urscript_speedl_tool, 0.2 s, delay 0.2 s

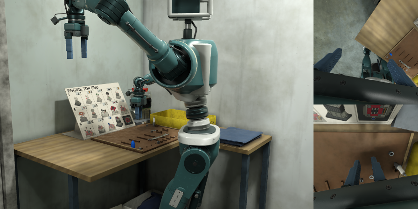R -101 426 1945, 0 100 0, 40 0 92, 26. L -312 47 1325, 0 100 0, 24 0 97, 110. Base. Camera 1330, 0 18 98, 100 -2 0

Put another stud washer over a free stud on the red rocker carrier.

speedl(in_tool([0.000, 0.000, 0.000, 0.00, 0.00, 0.00]), a=5) # right
rq_move(194) # right
speedl(in_tool([0.000, 0.000, 0.000, 0.00, 0.00, 0.00]), a=5) # left
rq_move(0) # left
set_base([-0.020, 0.011, -0.05])
